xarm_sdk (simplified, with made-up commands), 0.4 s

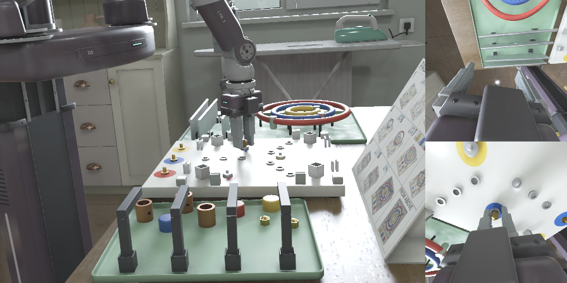R 354 188 51, 0 0 -100, -51 -86 0, 25. L 174 529 251, 0 0 -100, 0 -100 0, 94. Base. Camera 767 -855 383, -41 87 -28, 91 41 -7
right.set_servo_cartesian([354.3, 188.2, 51.2, 179.8, -0.1, -30.5])
right.set_gripper_position(227)
left.set_servo_cartesian([173.7, 529.0, 251.5, 179.9, 0.2, 0.0])
left.set_gripper_position(850)
base.move(0.0, 0.0, 0.0)

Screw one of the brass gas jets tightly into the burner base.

right.set_servo_cartesian([353.5, 189.5, 51.9, 179.8, -0.1, 20.7])
left.set_servo_cartesian([173.6, 529.0, 251.4, 180.0, 0.1, 0.0])
base.move(-0.1, -0.2, 0.0)
